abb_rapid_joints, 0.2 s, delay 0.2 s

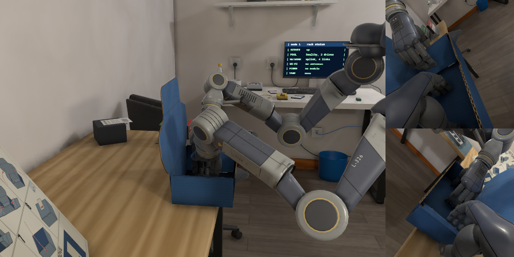R joints 16 46 -22 76 55 -104 -72, 529 -115 850, 11 0 -99, -3 100 0, 43, tips 15 21 124, 21 80 125, 4 77 125, -12 74 122, -28 76 109. L joints 18 42 -41 82 57 -88 -46, 502 34 817, 1 0 -100, -19 98 0, 71, tips 15 -4 125, 21 -90 125, 4 -90 125, -12 -93 122, -28 -93 107. Torso joints 501. Base. Camera 391 929 1238, 17 -95 -27, -98 -17 -1
T_ROB_R: MoveAbsJ [15.9,45.7,-22.0,75.9,54.9,-103.7,-71.6], vmax, fine, tool0;
T_ROB_R: g_MoveTo 43.1;
T_ROB_R: Set_thumb [15.4,20.7,124.2];
T_ROB_R: Set_index [21.0,80.3,125.5];
T_ROB_R: Set_middle [4.2,77.5,125.1];
T_ROB_R: Set_ring [-12.4,73.8,121.7];
T_ROB_R: Set_little [-27.7,76.1,109.5];
T_ROB_L: MoveAbsJ [17.8,42.3,-41.2,81.8,56.7,-87.8,-46.2], vmax, fine, tool0;
T_ROB_L: g_MoveTo 71.0;
T_ROB_L: Set_thumb [14.6,-4.1,124.6];
T_ROB_L: Set_index [20.9,-89.8,125.4];
T_ROB_L: Set_middle [4.2,-90.3,124.8];
T_ROB_L: Set_ring [-12.2,-92.5,121.7];
T_ROB_L: Set_little [-27.7,-93.3,107.2];
Set_torso [501.0];
Set_base [0.0,0.0,0.0];

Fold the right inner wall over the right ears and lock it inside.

T_ROB_R: MoveAbsJ [16.1,45.1,-22.1,73.9,54.5,-102.9,-72.6], vmax, fine, tool0;
T_ROB_R: g_MoveTo 38.9;
T_ROB_R: Set_thumb [15.4,24.7,124.2];
T_ROB_R: Set_index [21.0,80.3,125.6];
T_ROB_R: Set_middle [4.3,76.7,125.0];
T_ROB_R: Set_ring [-12.4,73.9,121.6];
T_ROB_R: Set_little [-27.7,70.6,109.5];
T_ROB_L: MoveAbsJ [17.9,41.7,-41.5,80.9,56.4,-87.5,-47.1], vmax, fine, tool0;
T_ROB_L: g_MoveTo 72.8;
T_ROB_L: Set_thumb [14.5,-3.4,124.6];
T_ROB_L: Set_index [20.5,-90.2,125.4];
T_ROB_L: Set_middle [4.3,-90.7,124.8];
T_ROB_L: Set_ring [-12.2,-92.2,121.1];
T_ROB_L: Set_little [-27.5,-93.1,107.7];
